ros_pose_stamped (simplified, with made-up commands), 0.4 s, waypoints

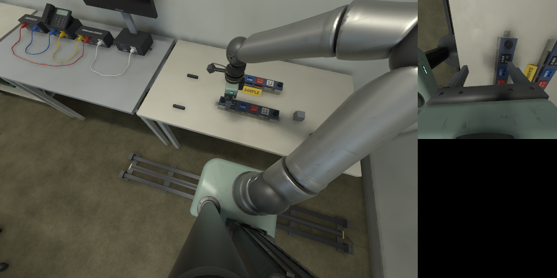R 397 197 165, 0 0 -100, 99 13 0, 90. Base. Camera -14 166 687, 35 11 -93, 29 -96 0
pose: {position: {x: 0.3971, y: 0.1967, z: 0.1647}, orientation: {x: -0.658, y: -0.753, z: -0.001, w: 0.000}}
gripper: {position: 0.0899}
base: {forward: 0.0000, left: 0.0000, turn_left: 0.000}

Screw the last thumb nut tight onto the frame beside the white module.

finished: true
